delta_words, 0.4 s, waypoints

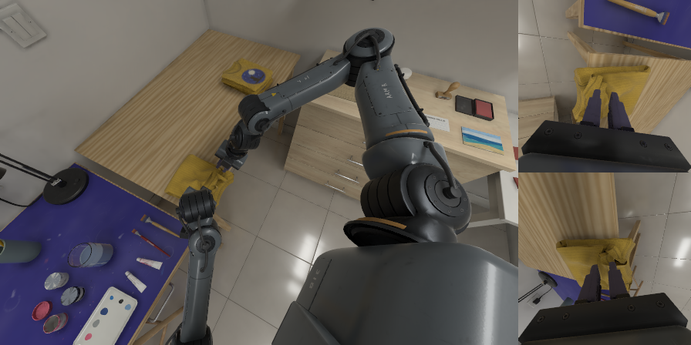R -140 589 303, -49 87 0, 80 45 -39, 18. L -211 588 175, -31 88 35, -81 -44 40, 18. Base. Head -56 65. Camera 679, 0 90 43, 100 0 0

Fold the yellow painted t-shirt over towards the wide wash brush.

R left 5 up 7 away 1 tipnear 1 tipright 2 L left 3 up 7 away 3 tipnear 1 tipright 2 B500500500
